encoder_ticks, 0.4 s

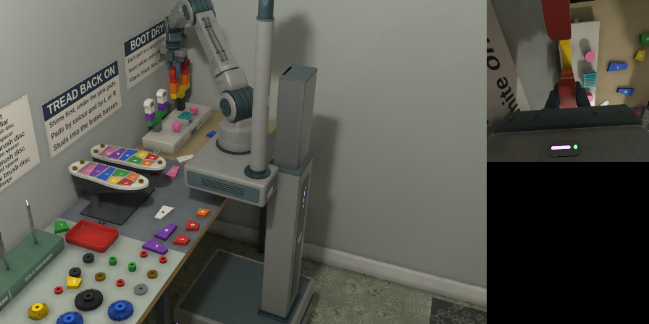R joints 31 41 -11 81 9 58 43, 530 -366 247, 1 0 -100, -100 -4 -1, 26. Torso joints 588. Base. Camera -611 1588 1174, 32 -79 -52, -92 -39 3
2404,2517,1924,2968,2152,2713,2543,26,588,0,0,2048

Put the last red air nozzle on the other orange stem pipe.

2404,2517,1925,2972,2152,2708,2542,40,588,0,0,2048
